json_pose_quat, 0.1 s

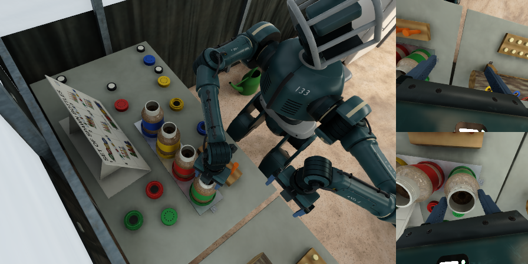R 498 81 154, -1 -1 -100, -35 94 0, 69. L 369 278 242, 0 0 -100, 0 100 0, 110. Base. Camera 798 262 996, -39 -36 -85, -80 59 12
{"right": {"position": [0.498, 0.081, 0.154], "rotation": [0.007, 0.180, -0.984, 0.002], "gripper": 0.069}, "left": {"position": [0.369, 0.278, 0.242], "rotation": [0.000, 0.001, -1.000, 0.000], "gripper": 0.110}, "base": [0.000, 0.000, 0.000]}

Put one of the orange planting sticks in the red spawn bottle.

{"right": {"rotation": [0.007, 0.180, -0.984, 0.003], "gripper": 0.072}}
